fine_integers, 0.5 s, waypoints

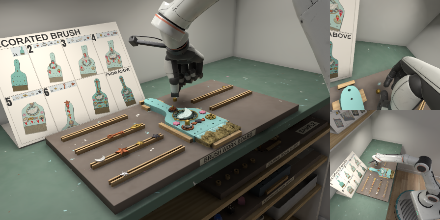R 585 -510 846, 1 -4 -100, 23 -97 4, 1, tips 24 50 155, 26 84 157, 9 61 105, -14 57 94, -30 56 84. Base. Camera 183 320 1205, 44 -80 -41, -89 -46 -4
58521,-51016,84631,30790,3540,121,127,2439,4997,15470,2558,8364,15695,883,6145,10492,-1414,5749,9374,-3001,5562,8419,0,0,0

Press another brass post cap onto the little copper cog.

59061,-50817,83278,30755,3545,145,173,2460,5019,15504,2585,8300,15676,835,6210,10486,-1422,5737,9315,-2989,5574,8429,-3,40,0
